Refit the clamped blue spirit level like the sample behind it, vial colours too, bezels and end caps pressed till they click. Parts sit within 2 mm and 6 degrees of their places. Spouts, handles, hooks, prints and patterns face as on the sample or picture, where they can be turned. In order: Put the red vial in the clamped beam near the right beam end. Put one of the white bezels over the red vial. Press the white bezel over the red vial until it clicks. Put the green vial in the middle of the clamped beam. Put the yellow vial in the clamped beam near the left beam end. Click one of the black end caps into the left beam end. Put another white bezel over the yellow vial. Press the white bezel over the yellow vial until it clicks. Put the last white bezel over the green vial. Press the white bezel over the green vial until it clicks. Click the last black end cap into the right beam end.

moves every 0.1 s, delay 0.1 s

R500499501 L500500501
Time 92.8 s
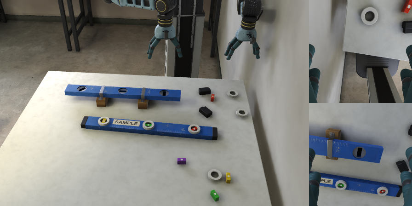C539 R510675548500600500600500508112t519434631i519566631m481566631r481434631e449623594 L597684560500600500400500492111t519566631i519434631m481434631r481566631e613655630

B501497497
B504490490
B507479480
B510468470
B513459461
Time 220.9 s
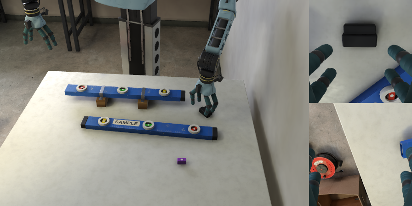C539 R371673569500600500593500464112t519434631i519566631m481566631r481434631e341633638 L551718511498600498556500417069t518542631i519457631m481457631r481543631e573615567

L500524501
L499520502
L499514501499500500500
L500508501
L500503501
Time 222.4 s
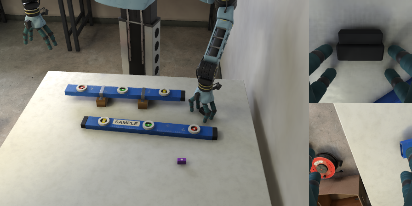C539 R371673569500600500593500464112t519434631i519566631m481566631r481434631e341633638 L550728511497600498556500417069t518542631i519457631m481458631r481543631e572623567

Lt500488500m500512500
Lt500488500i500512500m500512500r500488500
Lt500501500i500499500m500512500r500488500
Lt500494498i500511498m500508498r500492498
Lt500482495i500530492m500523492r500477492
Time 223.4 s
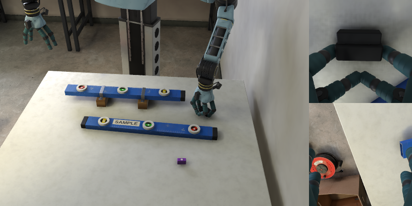C539 R371673569500600500593500464112t519434631i519566631m481566631r481434631e341633638 L550727511497600498556500417047t518530630i519466631m481495623r481505623e572622567

L499452501t500467487r500482489
L499446501
L499447501
L500455501
L500466501
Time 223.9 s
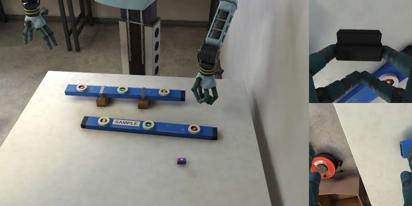C539 R371673569500600500593500464112t519434631i519566631m481566631r481434631e341633638 L550708511498600497556499417047t518530630i519466631m481495624r481505624e573607568

L500479501
hold
L500496501
hold
hold
B500497500
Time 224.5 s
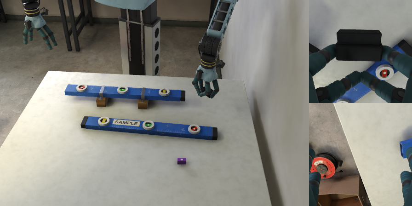C539 R371673569500600500593500464112t519434631i519566631m481566631r481434631e341633638 L550701511497600498556499417047t518530630i519466631m481495624r481505624e573600570

B498487500
B496472500
B495459500
B494449500
B492443500
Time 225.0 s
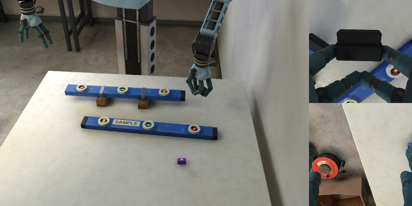C539 R362673574499600500593501464112t519434631i519566631m481566631r481434631e331633644 L542702517497600498556500417047t518530630i519466631m481495624r481505624e564599576

B492441500
B493444500
B494451500
B495461500
B496474500
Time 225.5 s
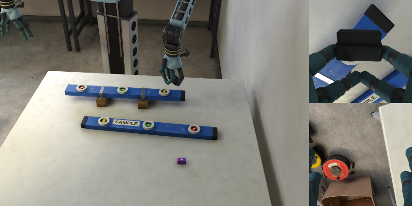C539 R335673591500600500593500464112t519434631i519566631m481566631r481434631e306633660 L515701533498600498556499417047t518530630i519466631m481495624r481505624e538600592

B498488500
hold
hold
hold
hold
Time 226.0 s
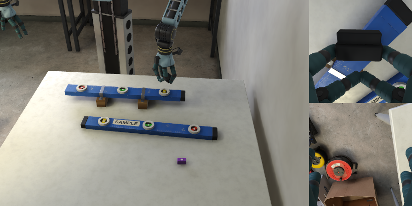C539 R330673594500600500593500464112t519434631i519566631m481566631r481434631e300633663 L509701537497600498556500417047t518530630i519466631m481495624r481505624e532600596

hold
hold
hold
hold
L489500501500501500500
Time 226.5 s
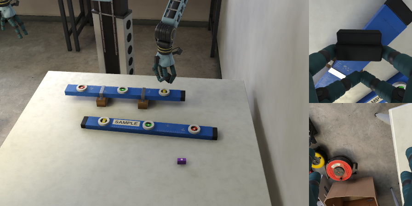C539 R329673595500600500593500464112t519434631i519566631m481566631r481434631e300633664 L509701537498600498556500417047t518530630i519466631m481495624r481505624e532600596

L474500503500503500500
L455500504500505500500
L440501504500507500500t501467488i499550475
L429502504500510500500
L423503505500511500500
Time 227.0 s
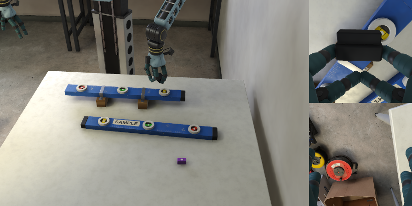C539 R330673595500600500593500464112t519434631i519566631m481566631r481434631e300633664 L497701538497600498552500415047t518530630i519466631m481495624r481505624e532605594

L420502505500512500500
L419502504500512501500
L419502504500513501500
L418502505499514500500
L418502505500514500500
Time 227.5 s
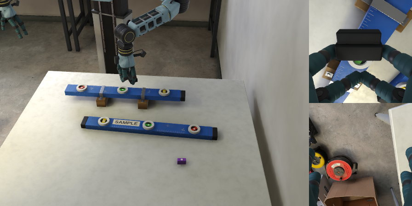C539 R330673594500600500593500464112t519434631i519566631m481566631r481434631e300633664 L465703539497600500537501407047t519530630i519466631m481495624r481505624e524635588

L417502506500515500500
L417502506500515501500
L418502506500515501500
L418502506500514501500
L419502506500513500500
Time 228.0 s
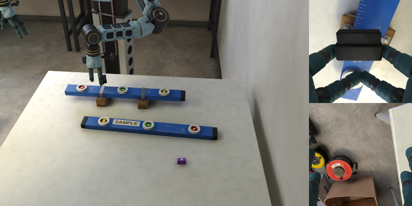C539 R329673594500600500593500464112t519434631i519566631m481566631r481434631e300633664 L431704541497600501517502401047t519530630i519466631m481495624r481505624e499653578

L419502506499513500500
L419503505499512500500
L419507505499511501500
L423513506500510501500
L441525505499507501500
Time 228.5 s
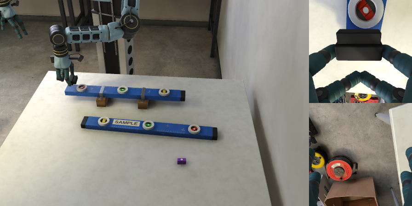C539 R329673595500600500593500464112t519434631i519566631m481566631r481434631e300633664 L397706543499600502499502400047t519530630i519466631m481495624r481505624e468655572

L463535503499504501500
L490533501
L509526499
L515515499
L513507499500500501500
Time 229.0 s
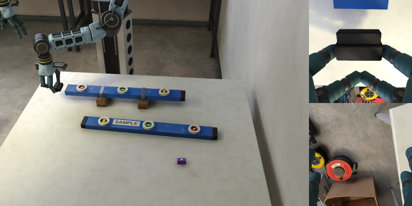C539 R329673595500600500593500464112t519434631i519566631m481566631r481434631e300633664 L382717544499600502492502400047t519530630i519466631m481495624r481505624e452654575

hold
hold
hold
hold
hold
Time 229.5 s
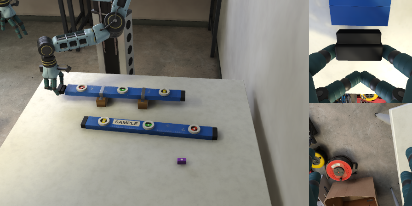C539 R329673595500600500593500464112t519434631i519566631m481566631r481434631e300633664 L385719544498600502492502400047t519530630i519466631m481495624r481505624e455655575

hold
hold
L502500501
hold
hold
L502499500
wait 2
L501499501
hold
L502499500
L503499500
L504499500
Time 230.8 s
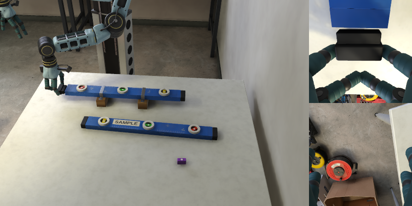C539 R329673595500600500593500464112t519434631i519566631m481566631r481434631e300633664 L385719543498600502492502400047t519530630i519466631m481495624r481505624e456655575

L505499500
L506499500
L507499500
L507499500
L506499500
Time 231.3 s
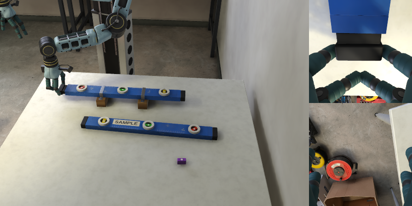C539 R329673595500600500593500464112t519434631i519566631m481566631r481434631e300633664 L387719543498600502492502400047t519530630i519466631m481495624r481505624e457656575

Lt499467489i501550475
Li501550475
Li501550475
Li501550474
hold
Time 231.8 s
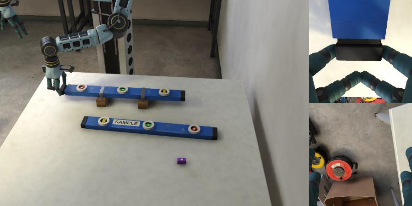C539 R329673595500600500593500464112t519434631i519566631m481566631r481434631e300633664 L388719543498600502492502400047t518530631i519466631m481495624r481505624e459656574

L502499501
L505499500
L508500500
L510500500
L511499500
L511499500
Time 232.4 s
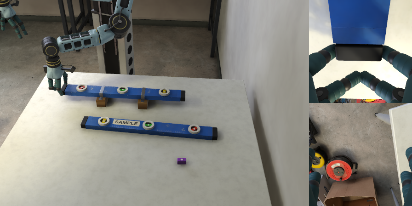C539 R329673595500600500593500464112t519434631i519566631m481566631r481434631e300633664 L390719543498600502492501400047t518530631i519466631m481495624r481505624e460656574

L512499499
L514499499
L515499499
Lt502466486i500550476
L514500499500500498500
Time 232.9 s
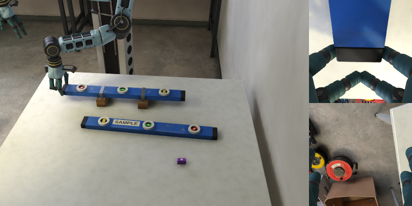C539 R328674595500600500593500464112t519434631i519566631m481566631r481434631e300633664 L391719543497600502492501400047t517530631i519467631m481495624r481505624e463657574

L509500499
L505500500
L500499500
L497499501
hold
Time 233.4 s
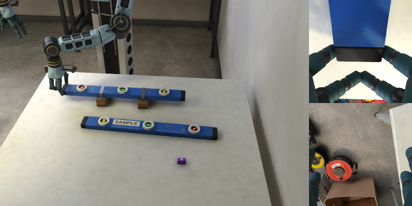C539 R329673595500600500593500464112t519434631i519566631m481566631r481434631e300633663 L390719543497600502492502400047t518530631i519466631m481495624r481505624e462656574

L499499501
hold
hold
hold
hold
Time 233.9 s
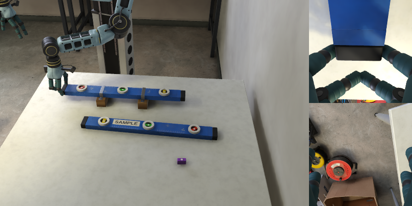C539 R329673594500600500593500464112t519434631i519566631m481566631r481434631e300633664 L390719543499600502492502400047t519530631i519466631m481495624r481505624e460656574

Lt500482495i500528492m500510495r500490495
L501499500t499500500i500501500m500501500r500501500
Lt500502500i500498500m500498500r500502500
Lt500504500i500496500m500496500r500504500
L502499501t500510500i500491500m500482503r500517503
L502498501t500520500i500481499m500467506r500532506
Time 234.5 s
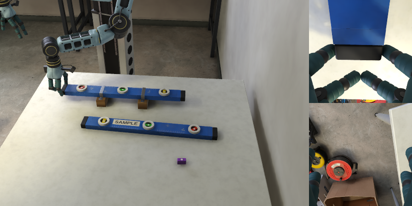C539 R329673595500600500593500464112t519434631i519566631m481566631r481434631e300633664 L390719543498600502492502400055t519533631i519462631m481492624r481509625e460656574

L503489501t500513500i500486500m500468506r500532506
L501477501t500505500i500495500m500476503r500524503
L493463501i500504500m500487501r500513501
L485455501m500493500r500507500
L481459502
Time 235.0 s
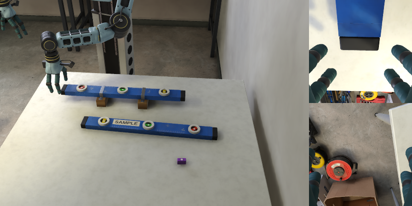C539 R329673595500600500593500464112t519434631i519566631m481566631r481434631e300633664 L389711543498600501493501400079t519547631i519451631m481457631r481543631e461655573

L483469502
L489482502
Lm500499500
L499496501
hold
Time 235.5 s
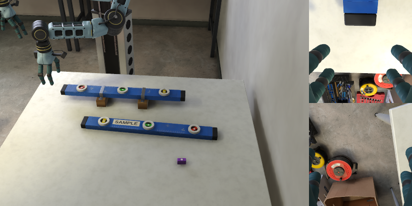C539 R329673595500600500593500464112t519434631i519566631m481566631r481434631e300633664 L383701543499600502493502400077t519547631i519453631m481455631r481545631e456650571

hold
hold
hold
hold
hold
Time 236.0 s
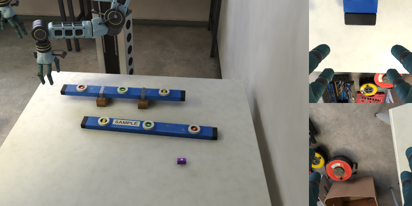C539 R329673595500600500593500464112t519434631i519566631m481566631r481434631e300633664 L383701543499600502493502400077t519547631i519453631m481454631r481545631e455650571

hold
hold
hold
hold
hold
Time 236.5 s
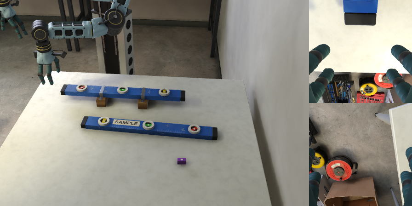C539 R329673595500600500593500464112t519434631i519566631m481566631r481434631e300633664 L383701543499600502493502400077t519547631i519453631m481454631r481545631e455650571

done
